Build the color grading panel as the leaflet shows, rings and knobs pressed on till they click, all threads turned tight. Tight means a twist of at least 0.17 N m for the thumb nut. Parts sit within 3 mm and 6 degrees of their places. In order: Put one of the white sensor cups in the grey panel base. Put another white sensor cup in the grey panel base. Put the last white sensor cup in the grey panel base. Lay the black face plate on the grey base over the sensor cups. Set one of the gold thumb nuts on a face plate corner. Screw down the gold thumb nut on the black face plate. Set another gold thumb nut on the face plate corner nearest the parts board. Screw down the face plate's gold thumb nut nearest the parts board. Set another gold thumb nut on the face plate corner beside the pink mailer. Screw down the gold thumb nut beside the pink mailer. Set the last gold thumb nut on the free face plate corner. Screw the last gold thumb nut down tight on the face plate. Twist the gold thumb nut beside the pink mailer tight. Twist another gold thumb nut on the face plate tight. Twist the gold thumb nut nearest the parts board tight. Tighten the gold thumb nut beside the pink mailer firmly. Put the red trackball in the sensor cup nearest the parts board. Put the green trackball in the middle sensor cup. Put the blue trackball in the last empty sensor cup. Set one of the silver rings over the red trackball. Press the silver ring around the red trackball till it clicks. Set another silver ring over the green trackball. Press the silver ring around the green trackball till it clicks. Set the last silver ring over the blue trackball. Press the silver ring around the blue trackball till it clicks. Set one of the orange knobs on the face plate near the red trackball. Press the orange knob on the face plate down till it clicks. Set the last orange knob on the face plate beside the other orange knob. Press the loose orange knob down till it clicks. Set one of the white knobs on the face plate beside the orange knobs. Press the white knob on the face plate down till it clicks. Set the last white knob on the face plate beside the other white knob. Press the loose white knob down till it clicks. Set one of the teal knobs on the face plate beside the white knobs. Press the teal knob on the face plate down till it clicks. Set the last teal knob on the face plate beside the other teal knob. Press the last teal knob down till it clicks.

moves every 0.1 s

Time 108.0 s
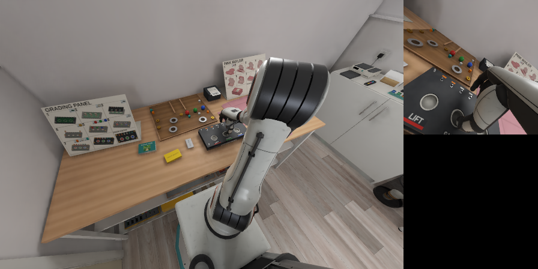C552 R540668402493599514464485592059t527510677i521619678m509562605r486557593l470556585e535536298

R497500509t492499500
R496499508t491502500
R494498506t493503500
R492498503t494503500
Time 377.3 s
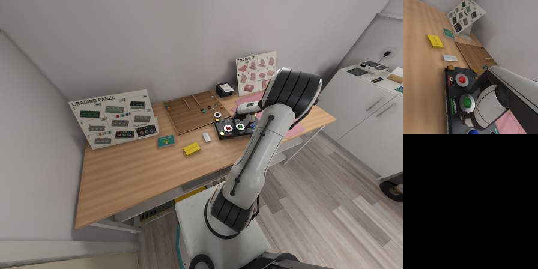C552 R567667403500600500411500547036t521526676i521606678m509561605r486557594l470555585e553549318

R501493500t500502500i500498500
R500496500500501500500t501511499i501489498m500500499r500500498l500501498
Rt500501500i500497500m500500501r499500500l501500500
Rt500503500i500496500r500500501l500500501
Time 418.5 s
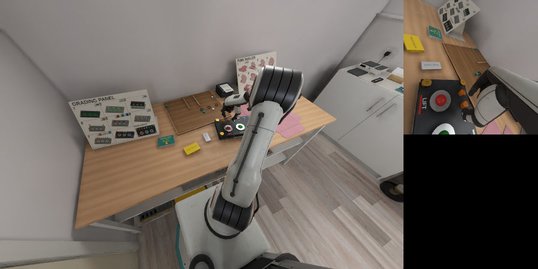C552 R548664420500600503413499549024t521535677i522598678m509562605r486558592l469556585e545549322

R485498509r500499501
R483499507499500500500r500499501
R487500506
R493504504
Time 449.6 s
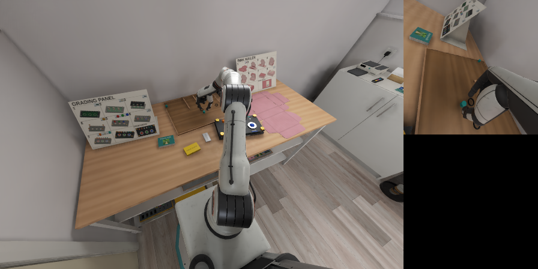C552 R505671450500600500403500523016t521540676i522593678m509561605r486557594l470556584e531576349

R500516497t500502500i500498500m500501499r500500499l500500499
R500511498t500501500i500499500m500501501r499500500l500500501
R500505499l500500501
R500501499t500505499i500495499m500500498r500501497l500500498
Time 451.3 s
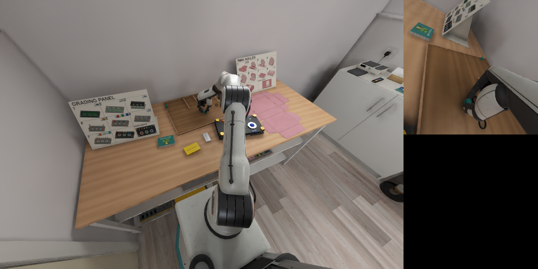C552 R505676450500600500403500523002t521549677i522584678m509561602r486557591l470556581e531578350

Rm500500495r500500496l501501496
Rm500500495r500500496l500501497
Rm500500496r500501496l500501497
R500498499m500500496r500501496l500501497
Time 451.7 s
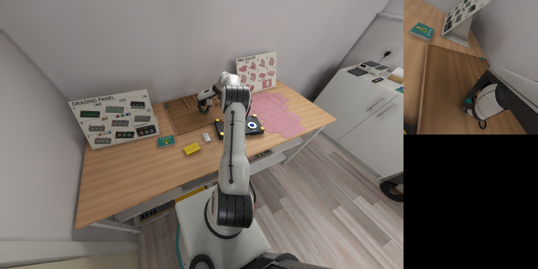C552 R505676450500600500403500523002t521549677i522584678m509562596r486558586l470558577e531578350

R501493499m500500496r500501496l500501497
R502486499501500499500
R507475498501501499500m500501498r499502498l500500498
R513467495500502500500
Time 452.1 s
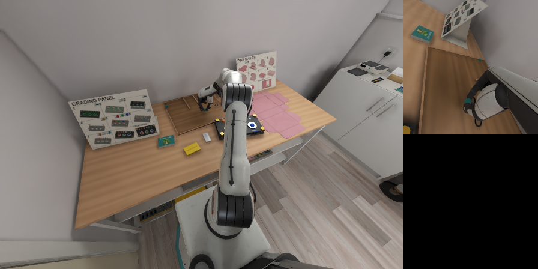C552 R508669449501600501403501524003t521549677i522584678m509563592r486559582l469558574e531575348

R525465491500503500500
R535470487499504500500
R543478485499505500500
R546487484499505500500
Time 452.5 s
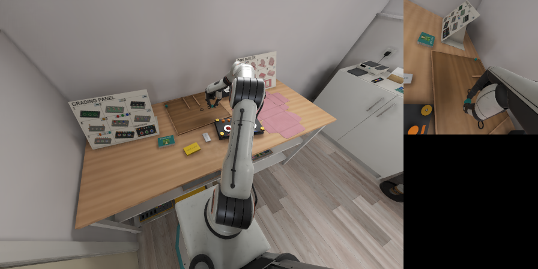C552 R523657444501600501405501530003t521549677i522584678m509563592r486560582l469558574e537566342

R549494484500505500500
R549498484500504500500
R548499483499504500500
R548499483499505500500
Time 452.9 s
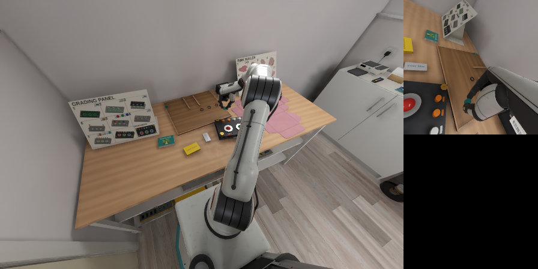C552 R545657437500600501407500537003t521549677i522584678m509563592r486560582l469558574e545562336

R549499484499505500500
R549500483499504499500
R549502483499504499500
R547502483500505500500
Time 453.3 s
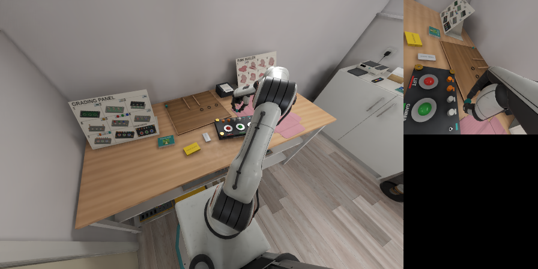C552 R566657430500600501410500543003t521549677i522584678m509563592r486560582l469558574e553562333

R543506485500505500500
R535509487499504499500
R522511492499503499500
R510509496500503499500
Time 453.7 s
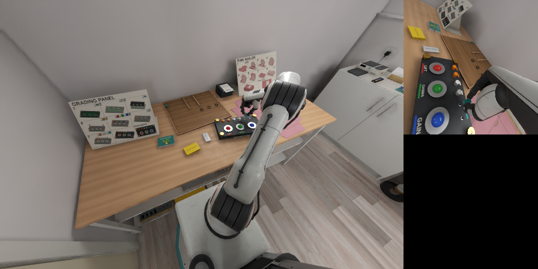C552 R579662426500600500413500549003t521549677i522584678m509563592r486560582l469558574e560564331

R502505498
R500501499
R500500499
hold
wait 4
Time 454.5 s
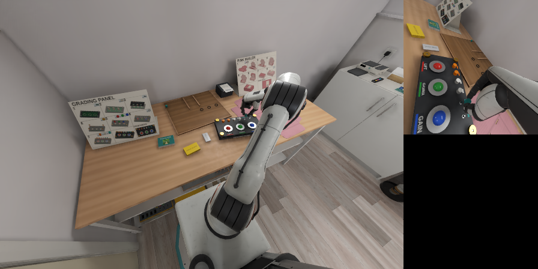C552 R580663426501600500413500550003t521549677i522584678m509563592r486560582l469558574e560564331

R498498498
hold
hold
hold
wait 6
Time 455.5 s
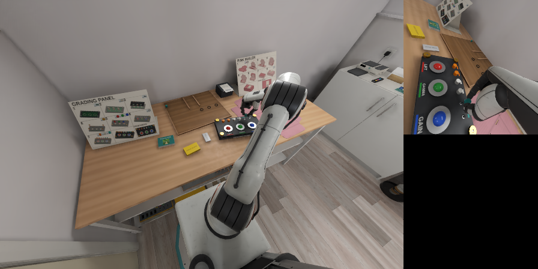C552 R580663426501600500413500550003t521549677i522584678m509563592r486560582l469558574e560564331

R499500498
R499501497
R498502496
R498502495
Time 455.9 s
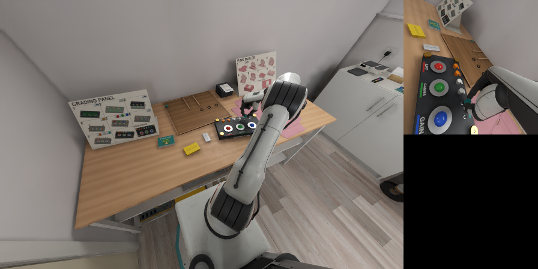C552 R579664425501600500413500550003t521549677i522584678m509563592r486560582l469558574e560563330

R498502495
R499501496
R499501496
R499501496
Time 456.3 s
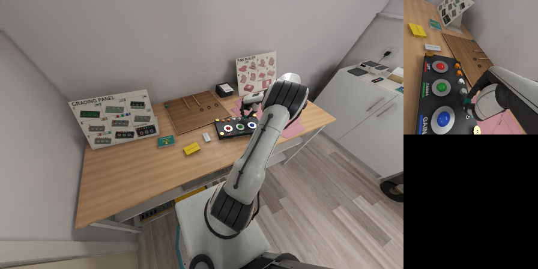C552 R579665424501600500413500550003t521549677i522584678m509563592r486560582l469558574e560562330

R498501497
R499501499
R499501500
R499501501
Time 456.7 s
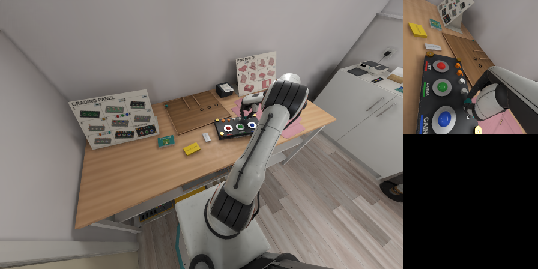C552 R579666424501600500413500550003t521549677i522584678m509563592r486560582l469558574e560562330

R499502500
R499504499
R499505498
R499505499
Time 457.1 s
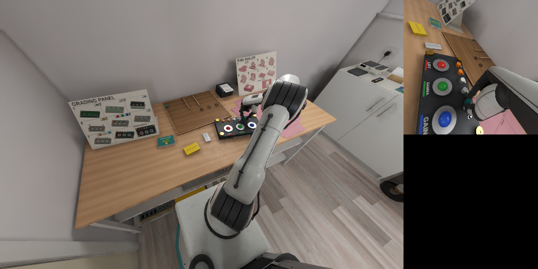C552 R579668424501600500413500550003t521549677i522584678m509563592r486560582l469558574e560563330

hold
hold
R499499499
hold
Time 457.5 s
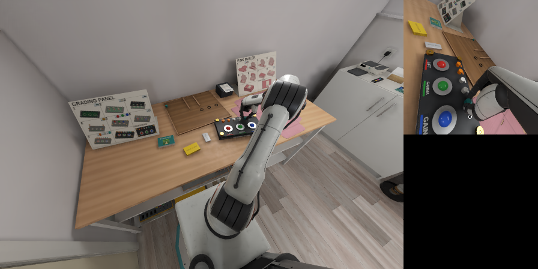C552 R579668424501600500413500550003t522549677i522584678m509563592r486560582l469558574e560563331

hold
hold
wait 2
Rt501504499i500496499
Rt500501500i500499500
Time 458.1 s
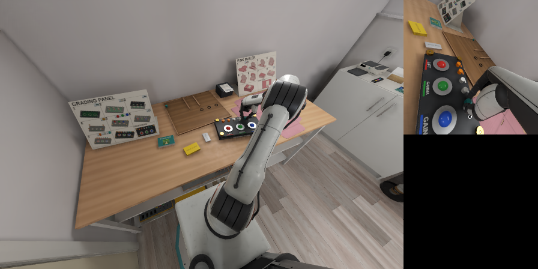C552 R579668424501600500413500550003t522549677i522584678m509563592r486560582l469558574e560563331

Rt500499500i500501500
Rt500499500i500502500
Rt500498500i500502500
Rt500498500i499503500
Rt500493500i499507500m500500503r500499503l500499502
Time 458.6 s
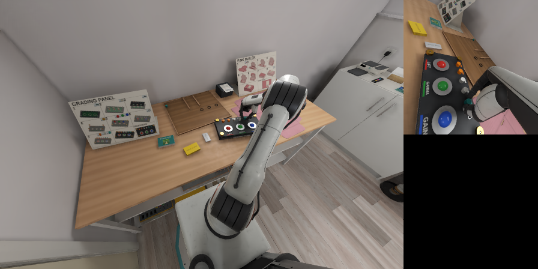C552 R579668424501600500413500550008t521546677i522587678m510563592r486560582l469558574e560563331

Rt500489500i499512500m499501505r500500505
Rm499502506r500499505l501498507
Rt500495499m500499508
Rm500498506r500500503l501500504
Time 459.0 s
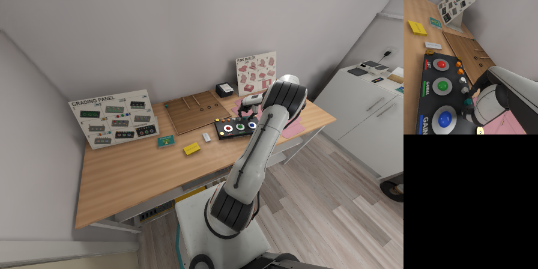C552 R579668424501600500413500550024t521535677i521598679m509563601r486559588l469556581e560563331

Rm500498505r500500503l501500502
Ri500499499r500500503l500500503
Rm500500502r500500503
R500497499i500499500r500500502l500500502
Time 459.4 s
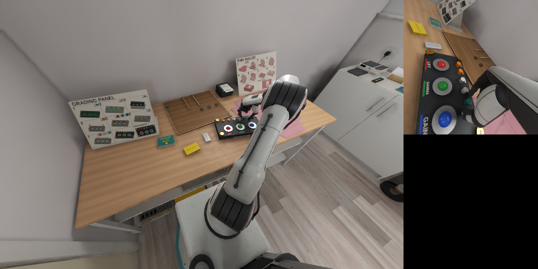C552 R579668424501600500413500550023t521535676i522598678m509562605r486559592l469556584e560563331

R500493499r500499502
R499489499
R496487501r500499501
R492489504499500501500r500499501
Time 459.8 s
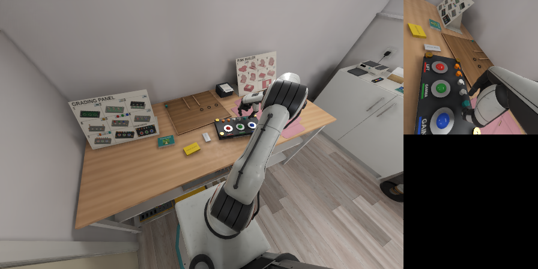C552 R578664424501600500413500550023t521535676i522598678m509562605r486557593l469556585e559562330

R486493507
R483498508
R485500508
R490502505501500500500
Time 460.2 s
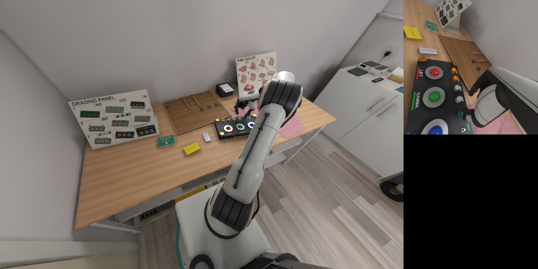C552 R572664428500600499413500550023t521535676i522598678m509562605r486557594l469556585e557563332

R495507501
R499509499
R500512498
R499515498
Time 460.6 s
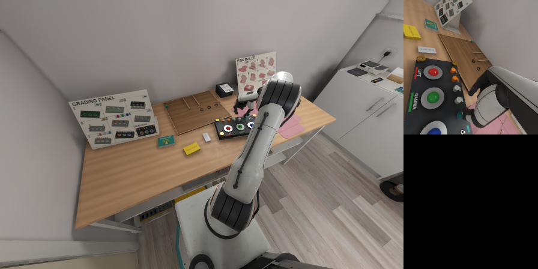C552 R571665429501600500413501550022t522536676i522598678m509562605r486557594l469556585e557563333

R499518498t499499501
R499519498
hold
Rt498498502
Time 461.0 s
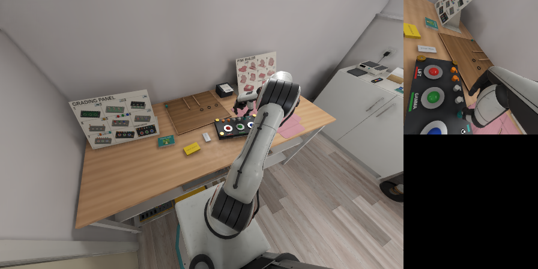C552 R571665429503600499413503550022t522537676i522598678m509562605r486557594l469556585e556563333

hold
hold
R498504499501500502500t498497502
R493490501500500501500
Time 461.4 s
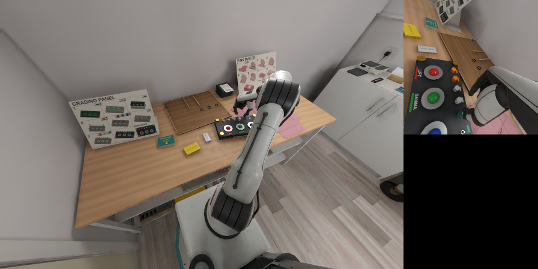C552 R571664429503600498414504550024t521535678i522598678m509562605r486557594l469556585e556562332

R481482505501500501500
R468479508502501501500t500500499
R457485510501502501500t501501499
R451491512501502501500t501501499
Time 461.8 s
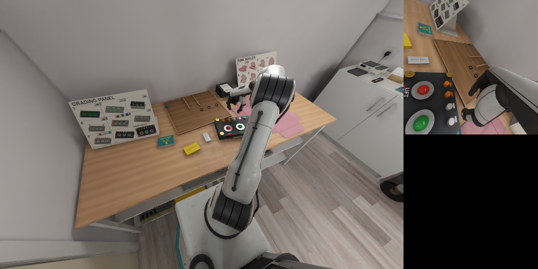C552 R556657433502600499415503552024t521535677i522598678m509562605r486557594l469556585e550558331

R449496513501502501500
R447497513501502502500
R447498513501502502500
R448499513502503501500
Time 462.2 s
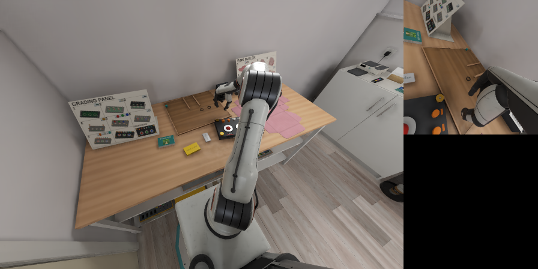C552 R533657439501600499416501555024t521535677i522598678m509562605r486557594l469556585e541556332

R448499513502503501500
R449498513502502502500
R448499514502502502500
R448499514502503501500
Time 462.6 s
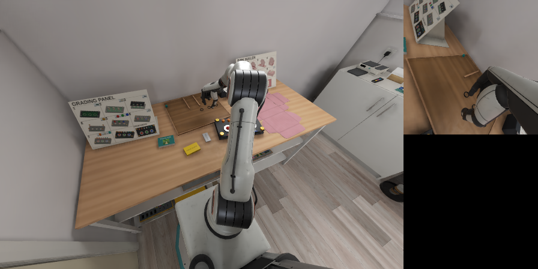C552 R511657446499600500418499558024t521535677i522598678m509562605r486557594l469556585e532557334

R448499513501503501500
R448499513501502501500
R448499514502502502500
R448499514503503502500
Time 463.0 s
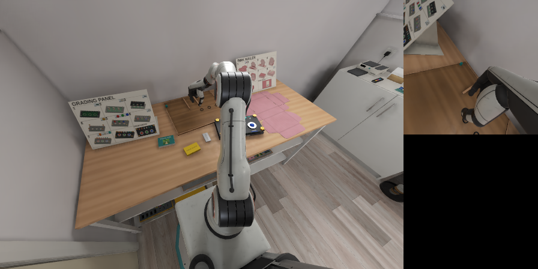C552 R488657452498600501421497561024t521535677i522598678m509562605r486557594l469556585e524559337

R450499514
R449499514502502501500
R449499514502503501500
R448499514502503502500
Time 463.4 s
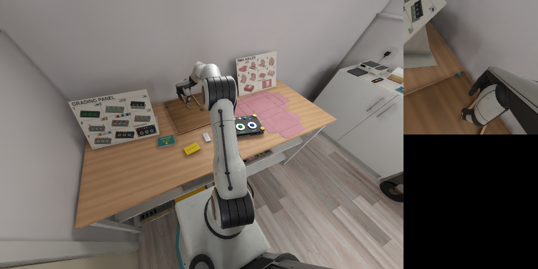C552 R465657458497600502423496564024t521535677i522598678m509562605r486557594l469556585e514565341

R449499514502502502500
R450501514502502501500
R450503514502503501500
R450506514502503501500
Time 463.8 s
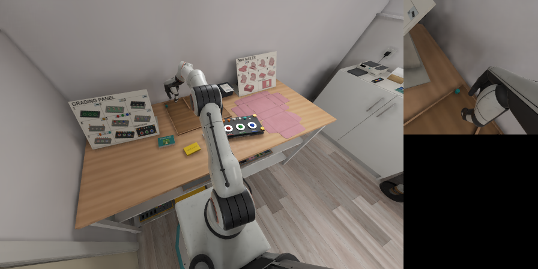C552 R443658464495600503425495566024t521535677i522598678m509562605r486557594l469556585e504575346

R457512512503503501500
R464517510503502502500
R479517506502502502500
R491514503
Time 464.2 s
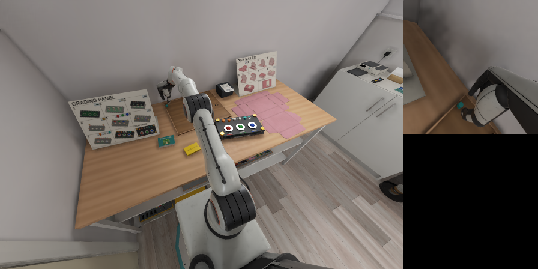C552 R430665468494600505428493569024t521535677i522598678m509562605r486557594l469556585e497587349

R499507501
hold
hold
hold
hold
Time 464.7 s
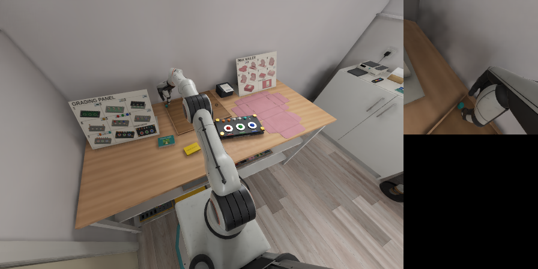C552 R430666468494600506428492569024t521535677i522598678m509562605r486557594l469556585e497587350

hold
R502499500
hold
hold
R501499499
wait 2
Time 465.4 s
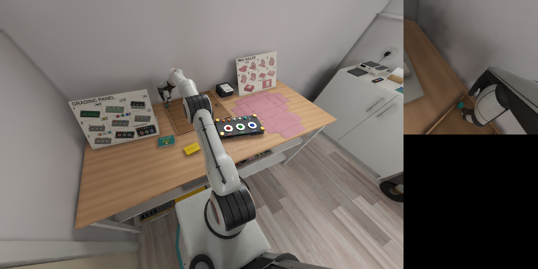C552 R430666468494600506428491569024t521535677i522598678m509562605r486557594l469556585e497588350

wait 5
R499504497t500506500i500494500
R498509496
R497514496t500505500i500495500
R498515497501501500500t500503499i500495499r500500499l501500499
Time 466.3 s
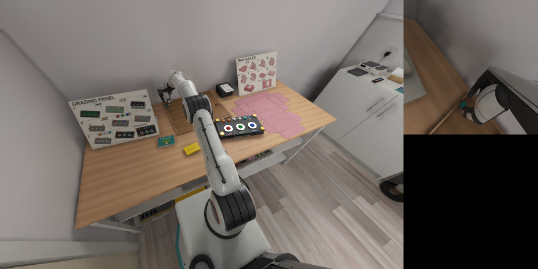C552 R429670468494600506428492569015t521541677i522592678m509562605r486557594l469556585e496588350

R499514498t500501500i500499500r500501500l501500500
R500510499r500501500
R501505500r500500501
hold
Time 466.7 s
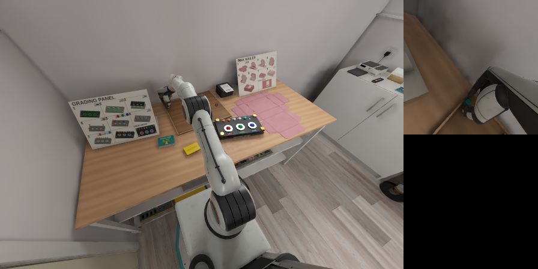C552 R429675467494600506428491569014t522542677i522591678m509562605r486557594l470556584e496589350

R501498499
Rt500503500i500496500
Rt500506500i500494500
Ri500493500
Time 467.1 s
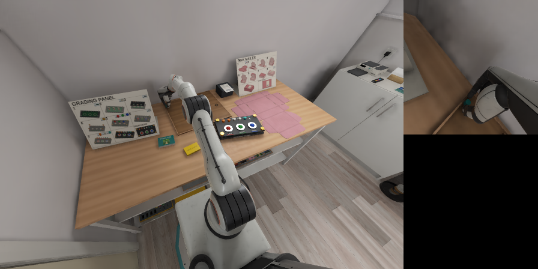C552 R429675467494600506428491569011t522543677i522589679m509562605r486557594l470556585e496589350

Rt500505500i501493500
Rt500505500i501493500
Rt500502499i501497499r500500499
Rt500505498i501494498m500500498r500500497l500500498
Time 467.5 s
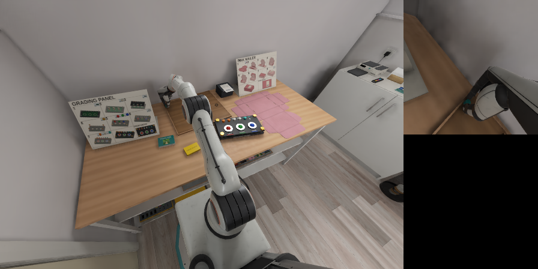C552 R429675467494600507428491569004t522547677i523583679m509562605r486557594l470556585e496589350

Rt501507497i501493497m500499495r500500496l500500496
Rt500508498r500500496
Rm500500495r500500496l501501496
Rm500500495r500500496l501501497
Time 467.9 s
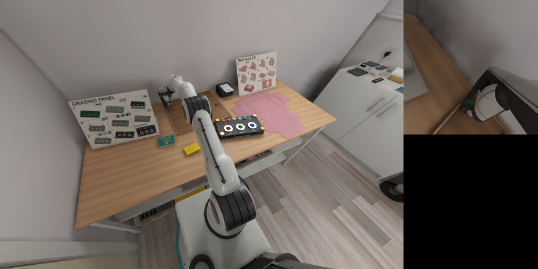C552 R429675467494600506428491569003t521548677i523582678m509561600r486557589l470556580e496589350

Rt501507498m500500496r500501496l501501497
Rm500500496r500501496l500501497
R501499499
R503499499m500501497r499501497l500501497
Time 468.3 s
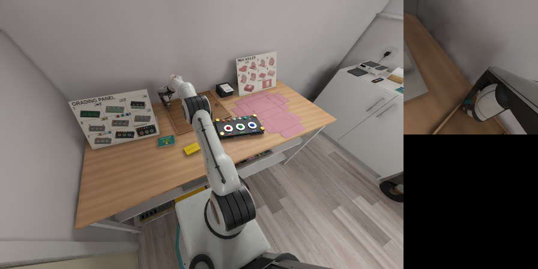C552 R429675467494600506428491569003t521548676i523582678m509562594r486558584l470558576e496589350

R505499499
R506499499m500501498r499502498
R506499499t501505499i501495499
Rt500502500i500498500m500499500r500500501
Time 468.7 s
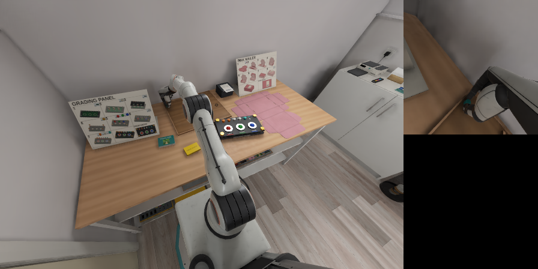C552 R431675467494600507428491569004t522548676i523583678m509563592r485559582l469559574e497588350

Rt500499500i500501500m500499501r500499501l500500501
Rt500499500
Rt500498499i500502499
Rt500498500i499503500
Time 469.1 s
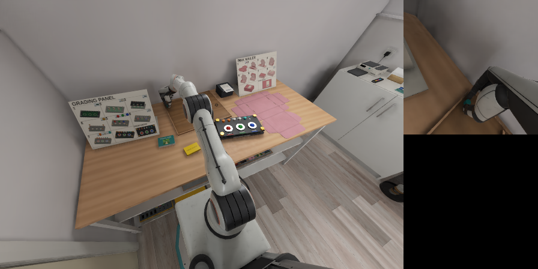C552 R431675467494600506428491569006t521546677i523584678m509562593r486558583l469559575e497588350

Rt500498500
Rt500499500i499503500m500500503r500499503l501499502
R501499500499500500500m500498505r501497504l500500504
R500500501497500497500m500497506r501497505l501498506
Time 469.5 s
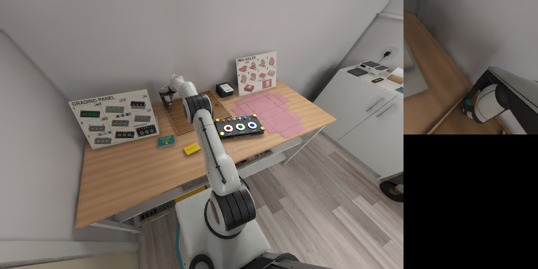C552 R431675467494600506428491569009t521544676i522587678m510562595r486557585l469558576e497588350

R499502501494500494500m500498505r500500503l501498505
R499502500495500495500m499500503r500500503l501498504
Rm499500503r500500503
Rm500501503r500500503l500500502
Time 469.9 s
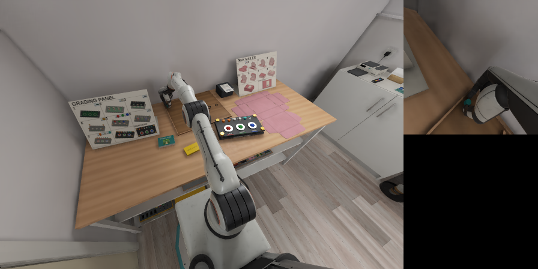C552 R431676467500600500428500570008t521544676i522588678m509559601r487555590l470556583e495597352

hold
Rm500501502r499501502
Rt500502500i500497500m499502502r499501502
Rt500504500i500495500l501500501
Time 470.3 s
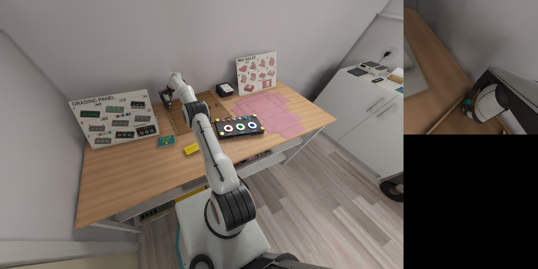C552 R431676468500600500428500570008t521545676i522587678m509561605r486556593l469556584e495597352

Ri500495500r500501501
Rt500503500i501494500
Rt500499500i500498499
Rt500503499i500495498m500500499r500500499l500500499
